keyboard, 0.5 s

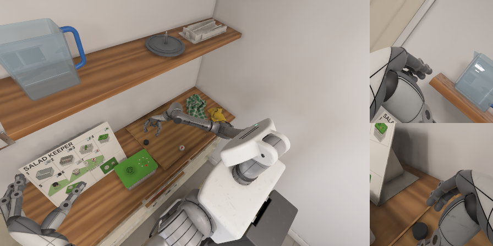R -81 967 654, -20 84 -51, -93 0 37, 59, tips 12 13 134, 26 88 135, 7 88 135, -11 44 71. L -247 448 136, -10 15 98, 97 24 6, 104, tips 9 10 133, 25 -112 135, 6 -113 135, -11 -113 131. Base. Camera 1083, 12 78 61, 99 -15 0

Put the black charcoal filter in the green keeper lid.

R> d10 f24 w27 k4 e5 j2
